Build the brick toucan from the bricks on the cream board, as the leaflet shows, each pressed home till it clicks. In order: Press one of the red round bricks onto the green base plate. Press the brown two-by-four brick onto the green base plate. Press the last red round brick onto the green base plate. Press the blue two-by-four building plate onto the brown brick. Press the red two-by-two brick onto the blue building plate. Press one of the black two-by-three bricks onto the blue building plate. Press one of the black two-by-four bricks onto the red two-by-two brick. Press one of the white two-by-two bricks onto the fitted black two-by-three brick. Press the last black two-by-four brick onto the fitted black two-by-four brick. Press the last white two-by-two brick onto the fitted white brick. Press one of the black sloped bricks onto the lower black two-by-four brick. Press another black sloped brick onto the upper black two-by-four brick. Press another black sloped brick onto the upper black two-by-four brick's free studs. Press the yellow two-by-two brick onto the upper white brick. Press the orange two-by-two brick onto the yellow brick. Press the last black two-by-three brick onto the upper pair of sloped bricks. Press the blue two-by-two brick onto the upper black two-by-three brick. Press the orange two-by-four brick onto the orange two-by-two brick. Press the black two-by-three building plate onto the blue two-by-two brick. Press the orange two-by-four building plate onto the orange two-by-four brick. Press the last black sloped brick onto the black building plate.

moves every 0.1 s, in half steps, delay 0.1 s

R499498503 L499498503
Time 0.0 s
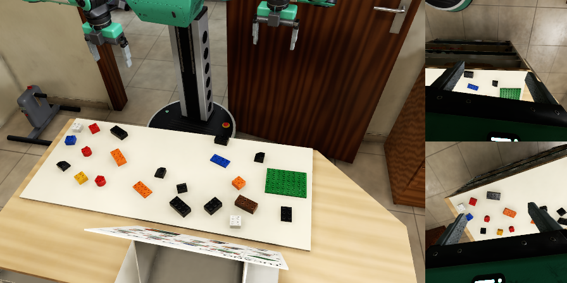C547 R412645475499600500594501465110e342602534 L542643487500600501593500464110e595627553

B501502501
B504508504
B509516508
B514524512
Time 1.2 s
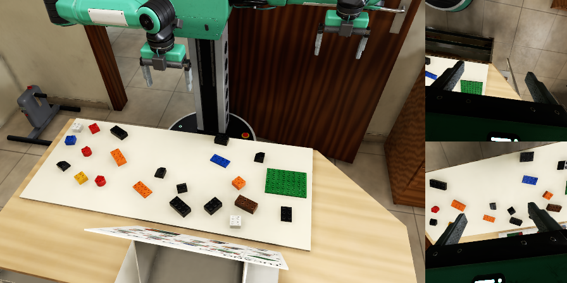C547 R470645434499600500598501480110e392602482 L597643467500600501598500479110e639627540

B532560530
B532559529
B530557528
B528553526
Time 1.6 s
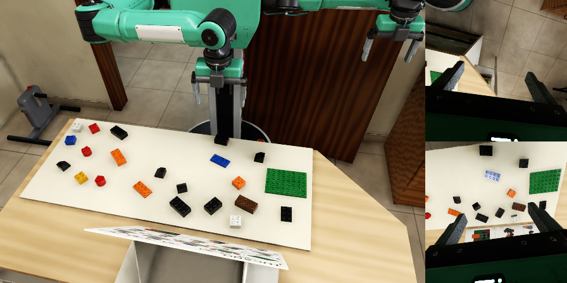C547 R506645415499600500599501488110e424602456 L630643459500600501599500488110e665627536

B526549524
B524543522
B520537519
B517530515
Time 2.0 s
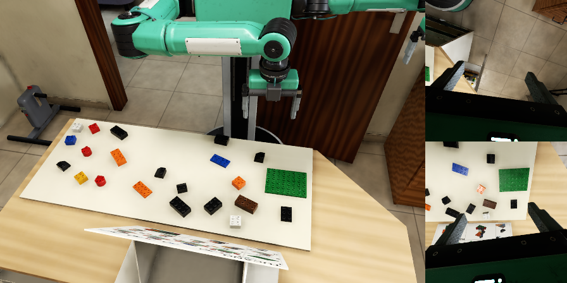C547 R535645403499600500600501495110e449602438 L655643456500600501600500495110e685627534

B513523511
B508515508
B504507504
hold
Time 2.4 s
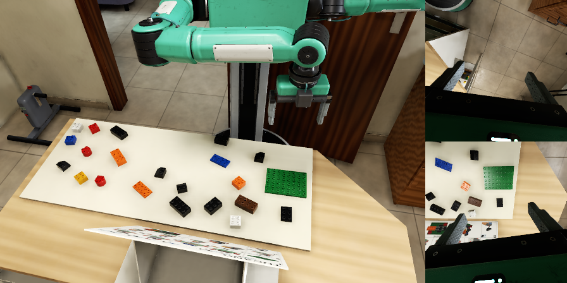C547 R546645399499600500600501498110e459602432 L665643455500600501600500497110e692627534

hold
hold
hold
hold
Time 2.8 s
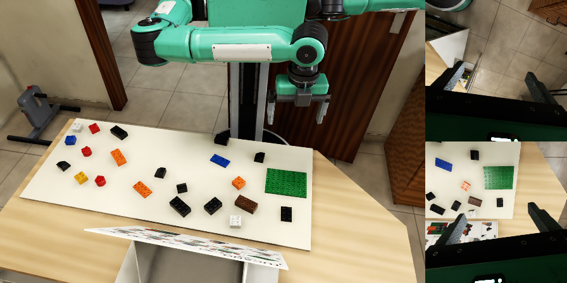C547 R545645399499600500600501498110e460602432 L664642455500600501600500497110e692627534

hold
hold
hold
hold
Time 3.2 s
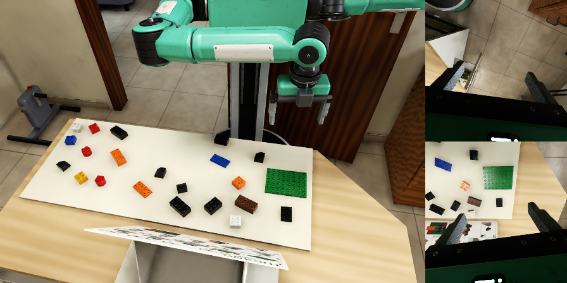C547 R545645399499600500600501498110e460602432 L664643455500600501600500497110e692627534

hold
L498500501
L497502502
L497504502
L497504502499500503500
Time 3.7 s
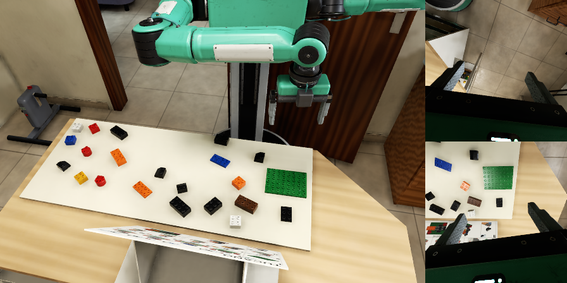C547 R545645399499600500600501498110e460602432 L664643455500600501600500497110e692627534

L495506503e498510497
L494506501501502502500e500512491
L495508498499502503500e500508496
L493510499499502503500e500508500
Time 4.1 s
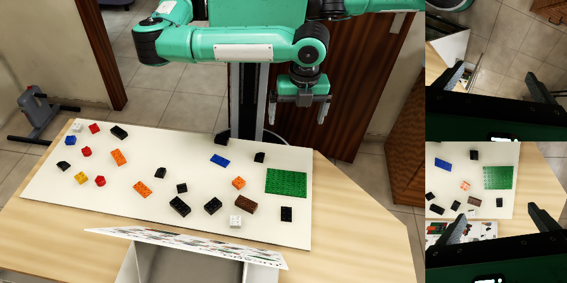C547 R545645399499600500600501498110e460602432 L664645454498600501600502496110e692629534

L491510500499502503500e499514494
L490512499500502504500e500512496
L490514499500502504500e499512494
L489514497500502504500e500512496
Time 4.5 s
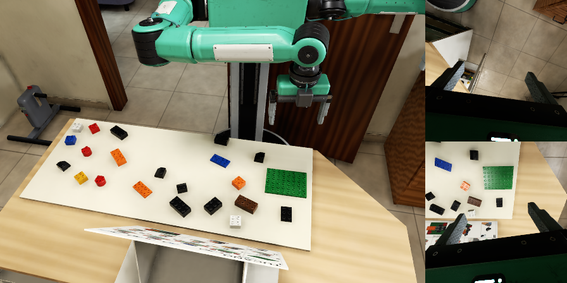C547 R545645399499600500600501498110e460602432 L662648454495600501600505495110e692632533

L486514496499504503500e500514496
L485516494500504504500e500516491
L483516494498504505500e498516488
L483518494498504505500e498518492
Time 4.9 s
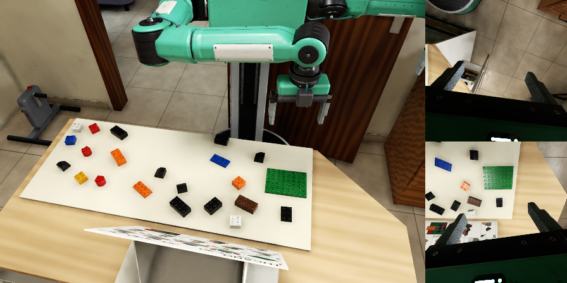C547 R545645399499600500600501498110e460602432 L660652452492600501599509493110e692636532

L480518493498506505500e498516488
L476518490498506505500e497516483
L475518489498508505500e497516483
L473516488498508505500e496516477
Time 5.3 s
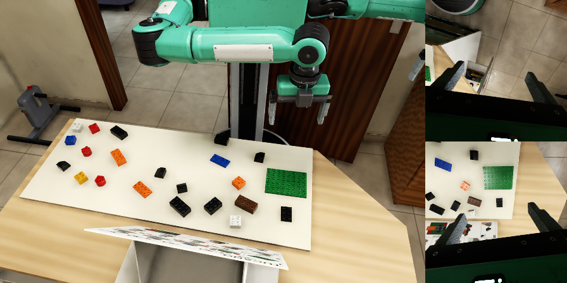C547 R545645399499600500600501498110e460602432 L655657450487599501598513488110e691640529

L470516487500508504500e497516474
L469516485498508505500e496512472
L467516486498510505500e496514477
L464514486497510504500e495512471
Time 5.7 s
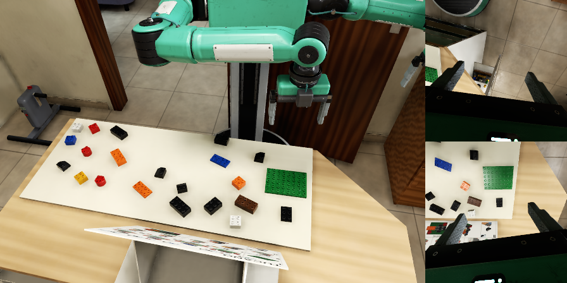C547 R545645399499600500600501498110e460602432 L649661446484599502597516482110e690644524

L463512484497510504500e495512471
L461512483497512504500e495508466
L461510483497512504500e495508466
L462508485499512503500e495508466
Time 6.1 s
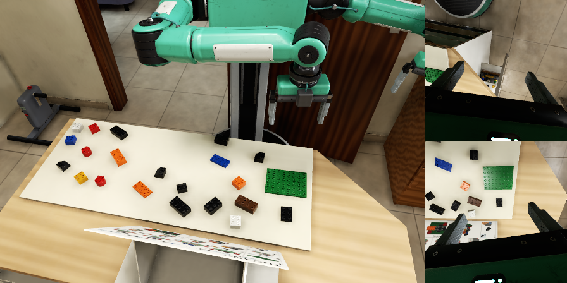C547 R545645399499600500600501498110e460602432 L641664442481598502594519473110e689647517

L460506486498512501500e494504464
L459504484497514502500e493502463
L459504484497514502500e493502463
L460502486497512499500e492500461
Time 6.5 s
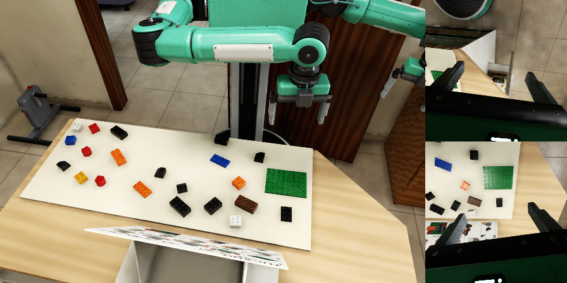C547 R545645399499600500600501498110e460602432 L633666438480598503591520464110e688647509

L461500488496512497500e492498461
L464500488496514497500e494492464
L465500487499514498500e493492463
L466496489498512497500e494488464
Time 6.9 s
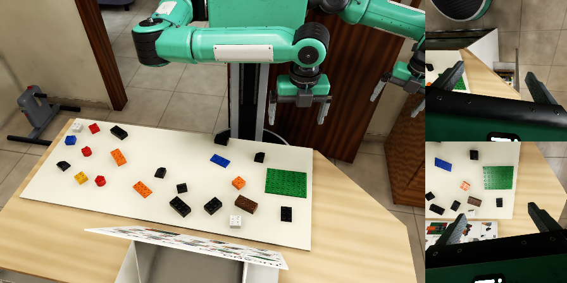C547 R545645399499600500600501498110e460602432 L625667435482598503587517454110e687645501

L467496491498512497500e491490464
L470496492498510497500e494486469
L473496492497510495500e496482472
L476496495497510495500e494480473
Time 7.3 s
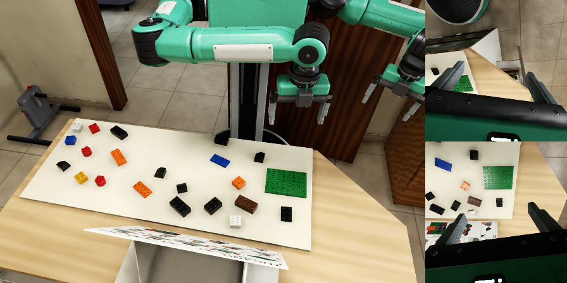C547 R545645399499600500600501498110e460602432 L619667432485599503583514447110e685641494

L478496494497510495500e495480475
L481496495497510495500e492482474
L482494496499508494500e493484476
L485496497499508494500e495480480
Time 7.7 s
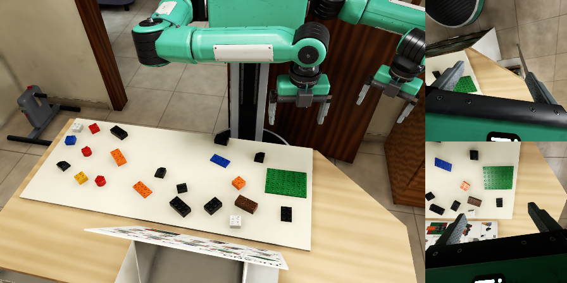C547 R545645399499600500600501498110e460602432 L614667430490599503580510440110e684637489

L487496498499508494500e497480483
L487494498497506495500e496482484
L490494499497504495500e493482483
L493496499499504494500e498484488
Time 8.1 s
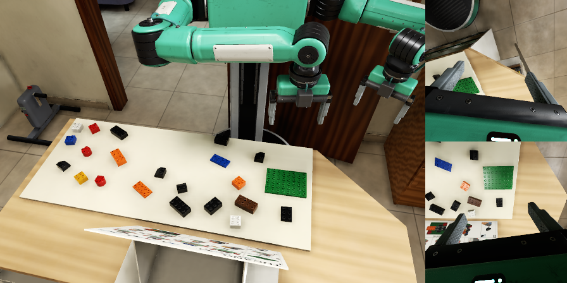C547 R545644399499600500600501498110e460602432 L612666429494600502577505436110e683632486

L493496499500504496500
L493494499500504496500e495488487
L496496500498504497500e499480494
L496496500498502497500e500486496
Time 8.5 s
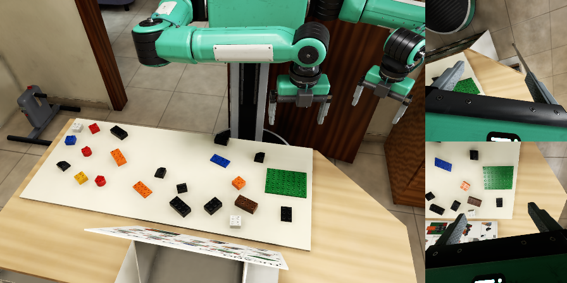C547 R545644399499600500600501498110e460602432 L611665429498600502575502434110e683628484

Le495496491
L497498502499502498500
L498498501499502498500
hold
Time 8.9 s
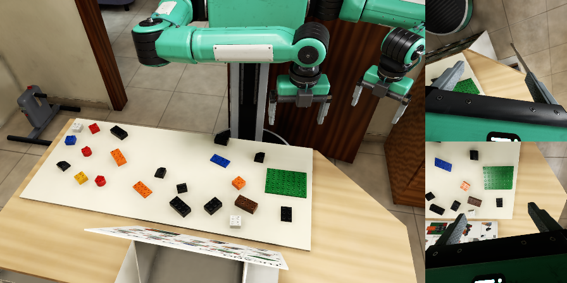C547 R545645399499600500600501498110e460602432 L611665428500600501574501433110e683628484

hold
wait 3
L496496505
hold
hold
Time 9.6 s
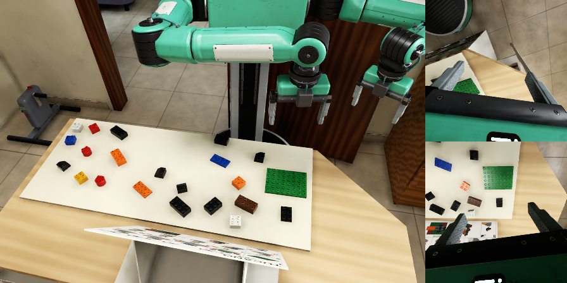C547 R545645399499600500600501498110e460602432 L610665429500600501574500433110e683628483

hold
R483504507500502500460 L486502496500504500460
R465510511500504500460 L471510489500508500460e482502469
R439518514500506500460 L447518479499516498460e471508448
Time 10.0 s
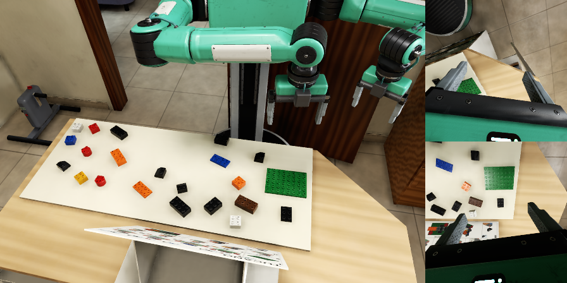C547 R542646400499600500600501496087e456603432 L608666427500600501572501430079e681628480

R419526518500506500465 L428524470499522498474e455516429
R401532524500510500500 L412530462500530500500e442522418
R394532528500512500500 L406534459500536500500e434520416
R392536529500512500500 L406538459500540500500
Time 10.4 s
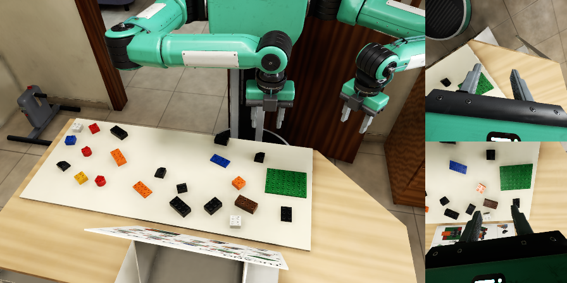C547 R522653405499600500599501489052e435607436 L590673419501600501555501416053e669632463

R392536529500514500500 L406536459498542501500
R390534530500514500500 L405536457498542501500
R389536528502514499500 L403536458498544501500
R389536528502516499500e407522559 L403534458498544501500
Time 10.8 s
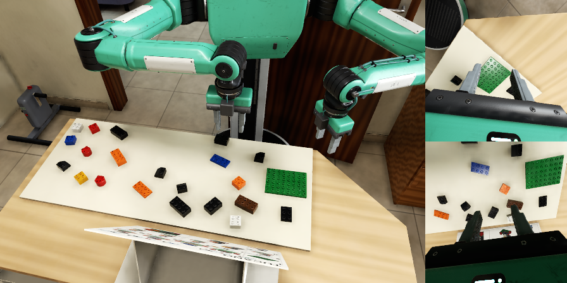C547 R498661411500600500598500479052e413613446 L569682409500600501525501403053e652637448

R391536527500516500500e415516564 L406534459497544499500
R394536528500516500500 L407536458497546499500
R394536528501516502500 L407536458500546500500
R393534526501516502500 L407534458498542501500
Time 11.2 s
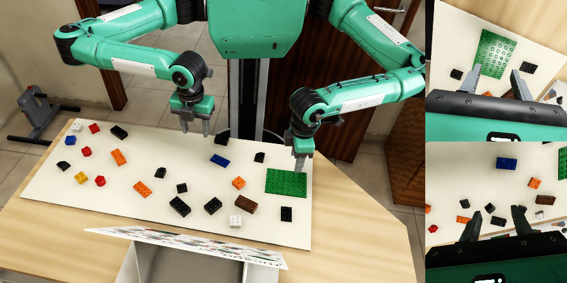C547 R473670416500600500594500467052e393618462 L548690399501600501490501401053e632640437

R394536528500516500500 L407536458498542501500
R394534528498518501500 L406538456498540501500
R394534528500518500500e448510587 L407536458498536501500e398506477
R393536526500516500500 L418532461498532501500e403502483
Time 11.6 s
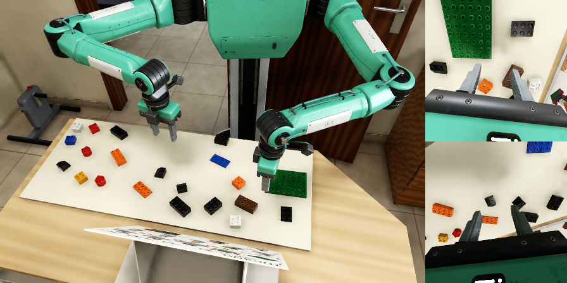C547 R449678422500600500589500455052e379621483 L527699389501600501460501408053e610643430

R395534525500516500500 L429526464498526501500
R396534527501516502500 L450520476498518501500
R396536527499516503500 L469512485498510501500
R397534528498516501500 L486504492
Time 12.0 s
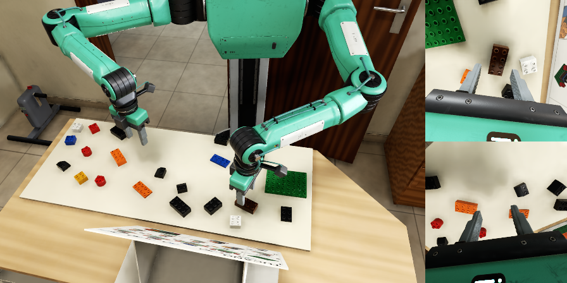C547 R425687427500600500583500444052e371624502 L514704383501600500447501415053e595644429

R394534528500514500500
R394534528500514500500
R394536528498514501500
R394536528499514503500
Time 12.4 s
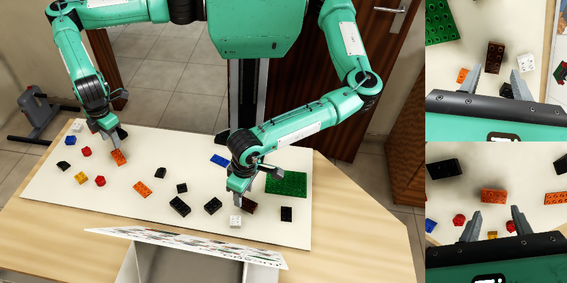C547 R401695433501600500576499435052e368624519 L514704383500600500447500415053e595644429

R396534527501512502500
R405530524500510500500
R418526521498510501500
R438518517
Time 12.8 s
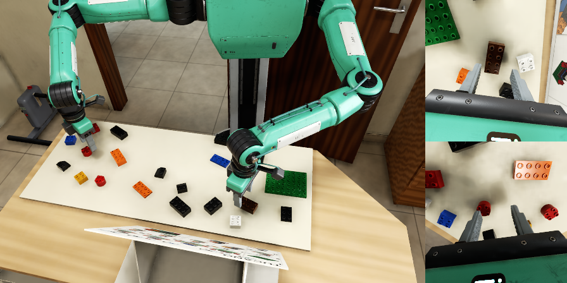C547 R380702439500600500570499429052e367623528 L514704383500600500447500415053e595644429

R460512511501504502500
R482504505
R497500504
hold
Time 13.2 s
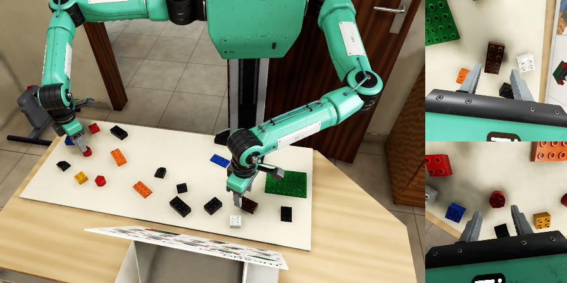C547 R374705440500600500569500428052e367623529 L514704383500600500447500415053e595644429

hold
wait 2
R504496503 L505498502
R505494502
hold
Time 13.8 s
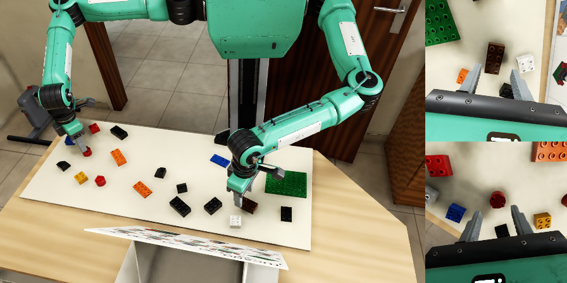C547 R375704440500600500569500428052e367623529 L514704383500600500447500415053e595644429

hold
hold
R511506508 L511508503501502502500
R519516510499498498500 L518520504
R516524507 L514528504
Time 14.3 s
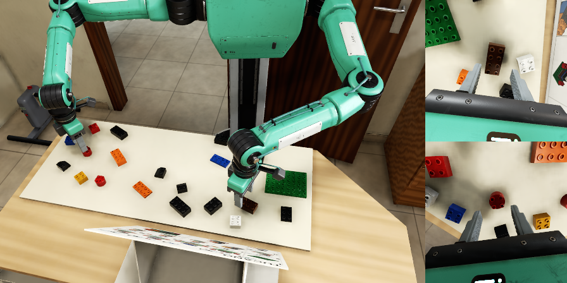C547 R376706441500600500569500428052e367623529 L516706383500600500446500416053e597645430

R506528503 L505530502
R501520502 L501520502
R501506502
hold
